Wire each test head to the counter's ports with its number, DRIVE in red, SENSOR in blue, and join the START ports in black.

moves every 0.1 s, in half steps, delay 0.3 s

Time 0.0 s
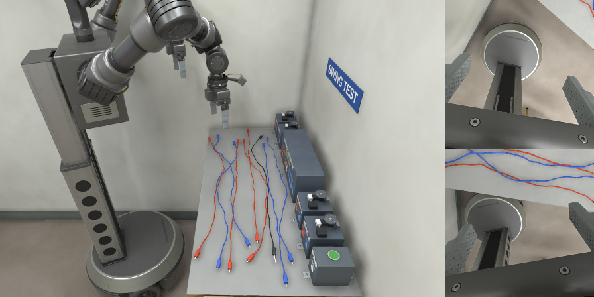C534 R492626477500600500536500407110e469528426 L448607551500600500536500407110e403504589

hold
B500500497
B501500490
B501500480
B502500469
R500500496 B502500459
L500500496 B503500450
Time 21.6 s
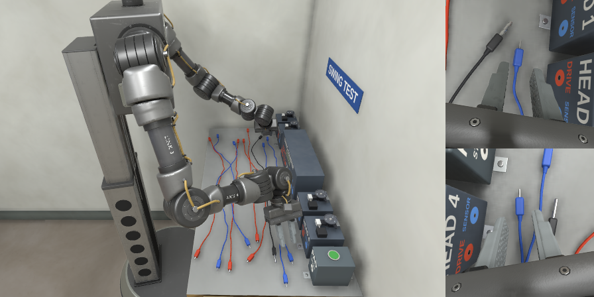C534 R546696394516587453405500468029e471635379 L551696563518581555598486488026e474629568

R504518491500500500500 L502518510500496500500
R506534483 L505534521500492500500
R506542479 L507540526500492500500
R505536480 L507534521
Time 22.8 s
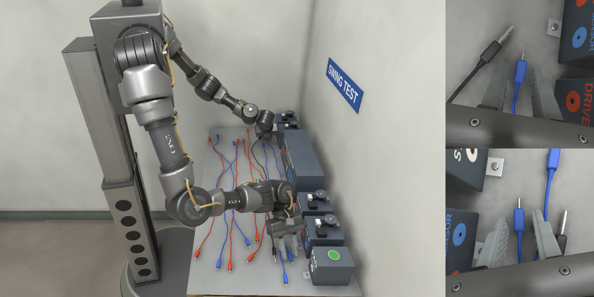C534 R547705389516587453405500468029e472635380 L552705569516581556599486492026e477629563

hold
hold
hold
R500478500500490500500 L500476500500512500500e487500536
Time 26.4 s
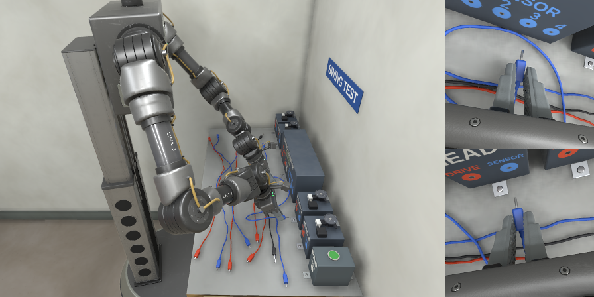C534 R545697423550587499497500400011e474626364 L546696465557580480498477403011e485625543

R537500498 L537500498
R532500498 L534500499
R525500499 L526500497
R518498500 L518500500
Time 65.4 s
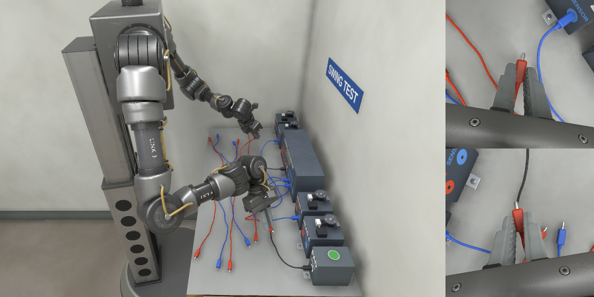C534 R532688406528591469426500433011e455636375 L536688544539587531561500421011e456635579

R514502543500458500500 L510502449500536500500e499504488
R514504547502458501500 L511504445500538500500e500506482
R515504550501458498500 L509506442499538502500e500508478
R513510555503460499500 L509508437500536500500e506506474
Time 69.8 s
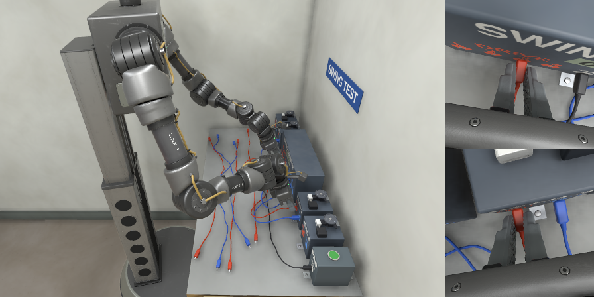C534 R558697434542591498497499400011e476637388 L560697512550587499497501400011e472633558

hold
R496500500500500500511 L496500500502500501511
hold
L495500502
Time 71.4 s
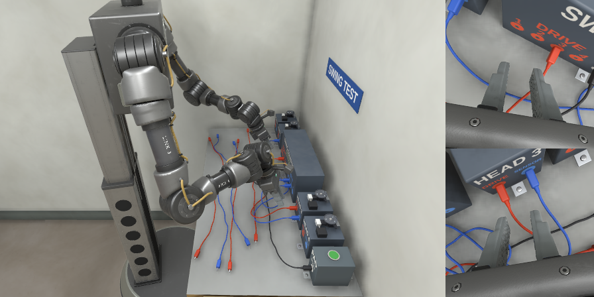C534 R545687431541590486469500405026e468638385 L548687524547587514529500404026e462636567

R477504484498538499500 L481504560503458499500
R478502485498538499500 L482504563502458501500
R478504485498538499500e504502506 L482502563500458500500
R477502484499536497500e499504506 L481502564500460500500
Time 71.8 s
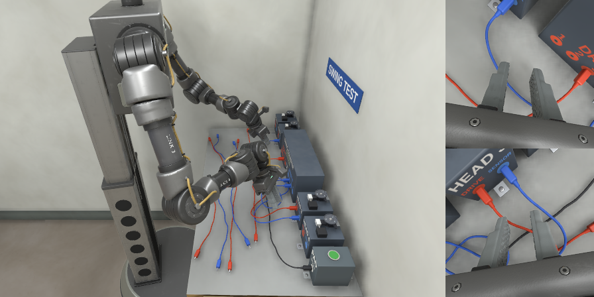C534 R541687428538589476447500415026e471636382 L544688535543586527553500415026e462635572

R475502483499536497500e499504506 L480502564500460500500
R475502483498538499500e500502504 L480502564500460500500
R475504483498538499500e499502506 L479502565502458501500
R476504481498538499500 L479504570502460501500
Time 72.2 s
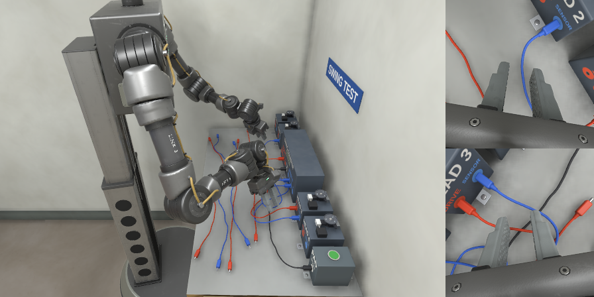C534 R537688425533588466428500431026e472637382 L540688547534587537574500433026e461634575

R476506481498536499500 L480506573500460500500
R473508482498536499500 L476510575500460500500
R470510480498538499500 L474512579500458500500
R468514480498538499500 L472518584500460500500
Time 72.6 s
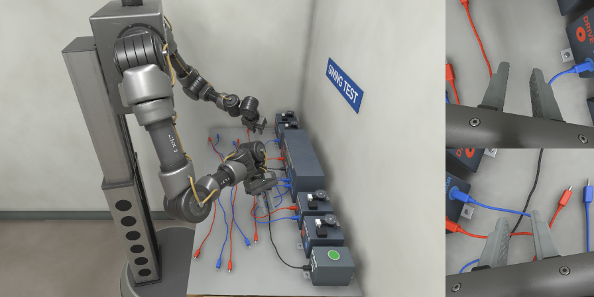C534 R532689422524588459413500451026e471637383 L536689560523587545589500455026e460634578

R467518477496538498500 L472524589500460500500
R466524474496536500500 L472526589502464501500
R464528473497536501500 L475524577502470501500
R470524479497528501500 L484516555501480498500
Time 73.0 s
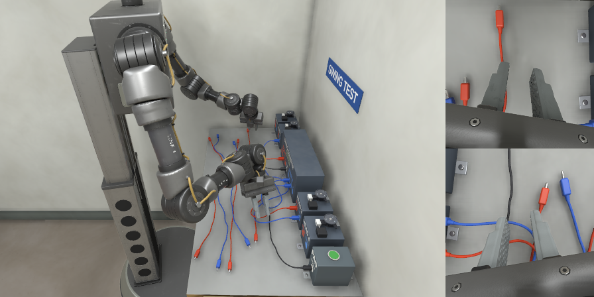C534 R526691418513587453403500474026e469638384 L531692576510587549598500480026e456634581

R483512489500516500500 L492508525501490498500
L496502507
R500500500
hold
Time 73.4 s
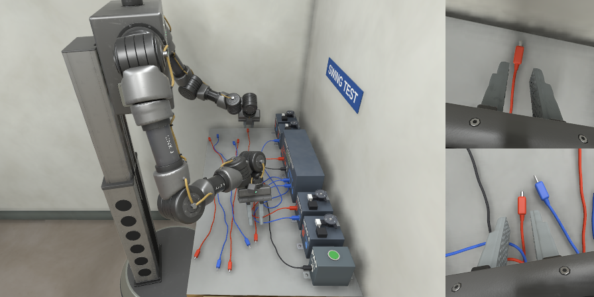C534 R521696414504586450400500492026e467639384 L527696587502587550600500496026e454635582

R500502500500502500500 L502502501
R501512494500514500500 L503518508500496500500
R504524488500524500500 L501534516499494502500
R504536482500526500500 L501540521
R504540479498520499500 L501536521500498500500
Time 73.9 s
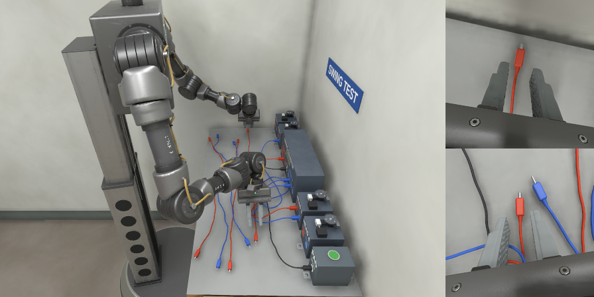C534 R521696414503587450400500494026e466639385 L527696588502586550600500496026e454635581

R499536479 L501528516
R497526483500504500500 L498522513
R498514490 L499512506
R499506497
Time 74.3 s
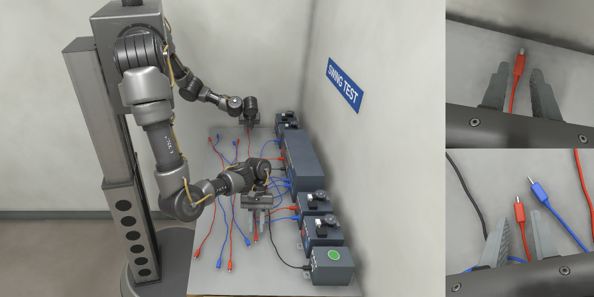C534 R522703410495586450400500509026e467640388 L528703591500587550600501499026e455636578

hold
R500500500500500500474 L500500500500500500474
R500500500
hold
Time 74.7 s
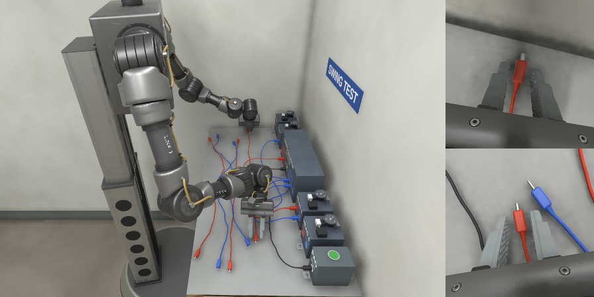C534 R521705408495586450400500510026e466640388 L528705593500586550600500499026e455636577

hold
hold
hold
hold
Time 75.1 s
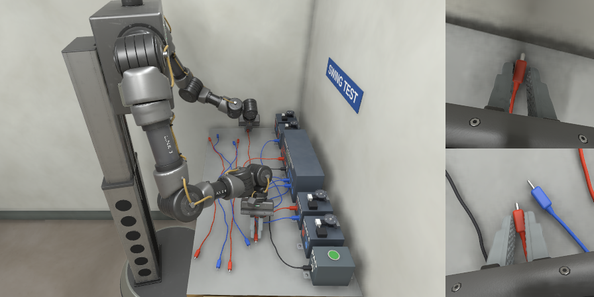C534 R521705408495586450400500510011e466640388 L528705593501586550600500499011e455636577

hold
R500476500499488497500 L500478500495512502500
R501454503500474496500 L500456500491524504500
R501440516501464494500 L502442501488532505500
R504446538500460496500 L502446501487536507500
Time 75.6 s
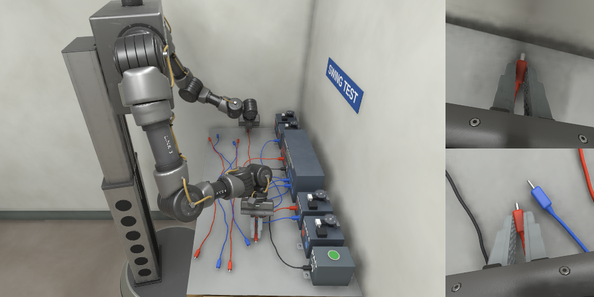C534 R522704409496586450400500508011e466640387 L528704592501587549600501497011e454636578

R511456563500460496500 L509456500487536507500
R518468585500460496500 L513468502489536508500
R522478605503462495500 L515478501489536508500
R522484614503462495500 L515484501491538509500
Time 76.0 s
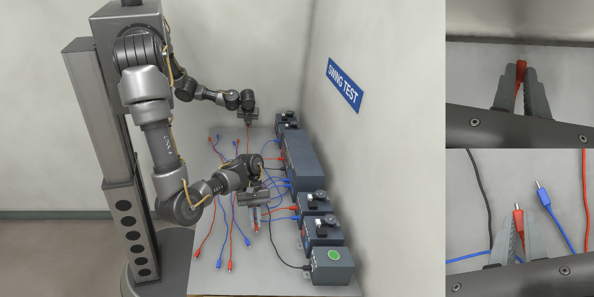C534 R522694415512586451402504482011e468637381 L528694593508591541596503474011e448637580

R521486615503462495500 L516486499494538508500
R522488614502462496500 L514488498496538507500
R521492611504460497500 L514490498499536506500
R521494606504460497500 L514494498499536506500
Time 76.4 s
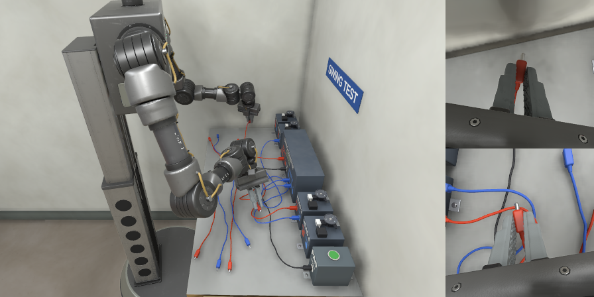C534 R526690435527586457410508458011e478637389 L531690593512594533587506451011e447639576

R520494604504460496500 L515494501499538506500
R519494601504462496500 L513494500500540504500
R517496600506460496500 L514496498503540504500
R518498598506460496500 L513498497505538503500
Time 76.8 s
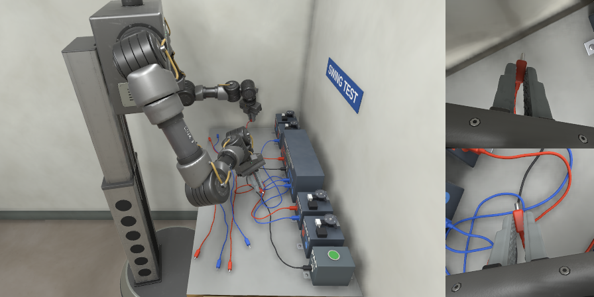C534 R530689456539586467424510436011e486637400 L534689593515595529572509431011e448640573

R518498598506460496500 L513498500505538503500
R518500603504460497500 L513498500504538500500
R518502607505460498500 L513500500505538498500e498498508
R520502613505460498500 L513504500506538496500e493498514
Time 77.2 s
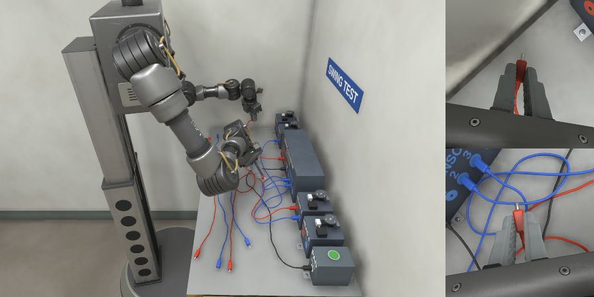C534 R533688475549585481443515419011e493635410 L537688592520594526551513415011e448640573

R521504615507462499500 L513504500505538494500e491498518
R520506617505462498500e536472576 L514508498504538491500e486500515
R522508618505464498500e535466582 L516508499506536487500e480498522
R522510618505466498500e531464587 L518512500506534483500
